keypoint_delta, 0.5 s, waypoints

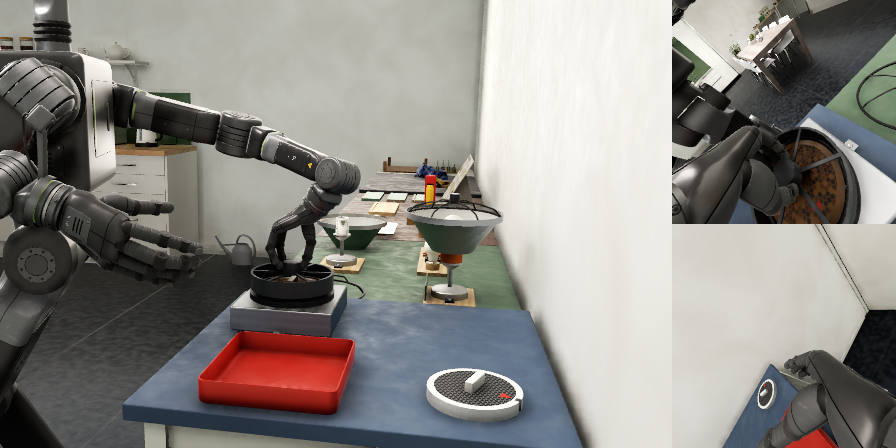R -201 165 813, 81 18 56, 48 34 -80, 96, tips 15 -12 123, 21 106 124, 4 106 125, -13 107 122, -28 104 102. L -84 339 1332, 0 100 0, 93 0 -37, 33, tips 15 -23 124, 21 -70 125, 4 -72 125, -13 -65 121, -28 -67 109. Base. Camera 461, 0 19 98, 100 -2 0

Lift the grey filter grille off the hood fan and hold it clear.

R500500500499500500499499500 L496500502478500547522500453t506467488i499519495m501511497r500500500l500500500 B500500500
